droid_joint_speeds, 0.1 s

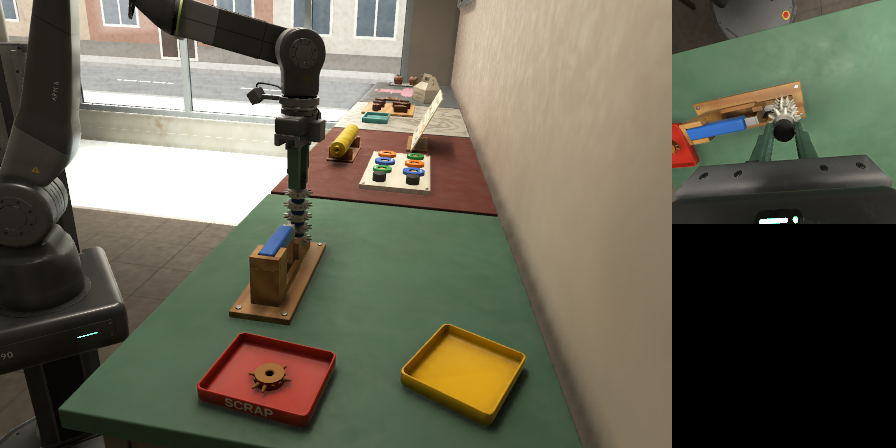R joints -72 26 78 0 76 -148, 268 439 1008, 0 0 -100, -65 76 0, 28. Torso joints 377. Base. Camera 1022 42 1277, -78 50 -38, 53 85 4

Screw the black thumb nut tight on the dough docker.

[0.00, -0.02, 0.02, 0.01, -0.01, 2.03, 0.84, 0.000, 0.000, 0.000, 0.00]
